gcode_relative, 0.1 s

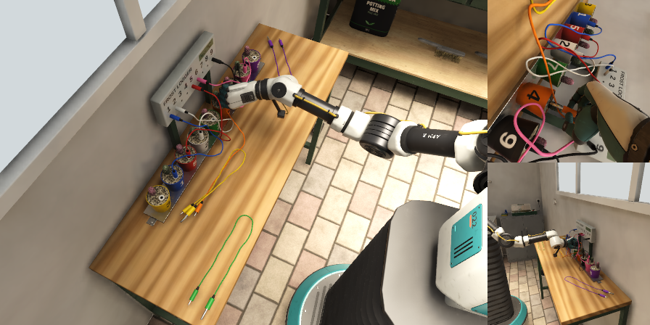R 692 -435 116, 82 -45 -35, 48 88 -1, 0, tips 16 36 106, 18 57 109, 6 46 62, -10 43 56, -22 42 50. Base. Camera 368 325 1064, 16 -48 -86, -95 -30 -1

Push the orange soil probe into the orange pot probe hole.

G91 G1 X0.0 Y0.0 Z0.0 A0.0 B0.0 C0.0 S0.0
M100 (thumb) -0.9 -4.2 3.1
M100 (index) -1.0 3.9 3.0
